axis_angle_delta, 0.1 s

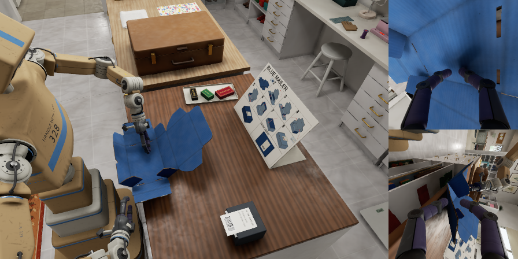R 291 -284 930, 22 91 -36, -1 37 93, 23, tips 0 -19 145, 0 21 145. L 405 -17 890, 6 -56 -82, 23 81 -54, 13, tips 0 19 148, 0 -11 147. Base. Camera 395 -787 1865, 19 64 -75, 96 -28 1

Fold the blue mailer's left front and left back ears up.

right position: -0.4 1.8 2.4; rotation: -0.86 0.13 0.49 8.1; gripper: 1.7; thumb: 0.0 -0.5 0.1; index: 0.0 0.3 0.1
left position: -0.4 2.1 1.5; rotation: -0.10 0.61 0.79 12.7; gripper: 3.4; thumb: 0.0 2.1 0.4; index: 0.0 0.0 0.1
base: 0.0 0.0 0.0
